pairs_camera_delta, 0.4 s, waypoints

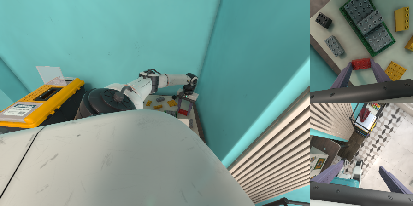R 303 237 9, 0 77 64, 29 61 -73, 128. L 209 60 832, 0 77 64, -84 -35 42, 62. Base. Head 73 40. Camera 607, 0 -77 -64

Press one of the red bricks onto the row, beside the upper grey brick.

R: position x=+0 y=+0 z=+0 | L: position x=-47 y=-23 z=-47 rotation rx=+0.3 ry=-10.5 rz=-8.6 grip=-10 | base forward=+0 left=+0 turn_left=+0.0
